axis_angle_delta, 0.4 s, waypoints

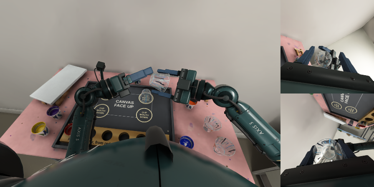R 434 -23 237, 36 92 -17, -79 20 -58, 68. L 432 23 275, 49 -86 14, -62 -23 75, 77. Base. Head 6 50. Camera 106 8 554, 64 7 -77, 11 -99 0

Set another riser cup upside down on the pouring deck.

right position: 0.0 0.0 0.0; rotation: 0.20 -0.92 0.33 0.1; gripper: 6.7
left position: -0.3 -1.0 -0.6; gripper: 7.4
head: -0.1 -0.1
